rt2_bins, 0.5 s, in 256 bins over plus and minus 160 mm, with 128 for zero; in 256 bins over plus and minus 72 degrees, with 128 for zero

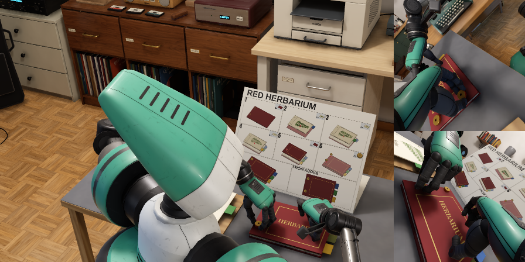R 503 100 27, 10 33 -94, 28 90 34, 30, tips 16 16 107, 16 78 108, 6 44 74, -10 40 66, -21 39 60. L 398 186 35, 0 0 -100, -30 96 0, 13, tips 15 -33 124, 24 -61 125, 6 -61 125, -10 -41 59, -21 -40 53. Base. Camera -329 -687 1131, 44 70 -56, 82 -57 -7

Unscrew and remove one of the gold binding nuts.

0 128 128 128 128 128 128 175 128 128 128 128 128 128 128 128 128 128 128 128 128 128 128 127 128 128 129 128 205 254 128 128 128 128 128 128 128 128 128 128 128 127 128 127 127 128 128 128
